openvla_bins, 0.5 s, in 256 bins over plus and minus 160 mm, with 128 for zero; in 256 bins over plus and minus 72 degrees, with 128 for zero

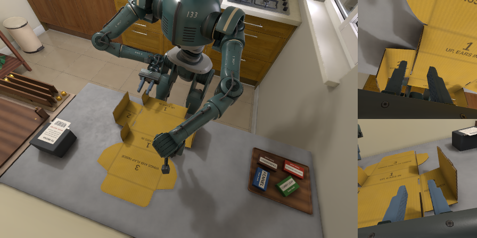R -186 -146 882, -32 88 -35, -95 -31 10, 36. L -29 108 716, 6 14 99, -95 -30 10, 36. Base. Camera 762, 8 -55 -83

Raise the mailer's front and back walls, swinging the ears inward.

130 129 135 124 126 128 83 128 130 131 128 128 128 83 128 128 128
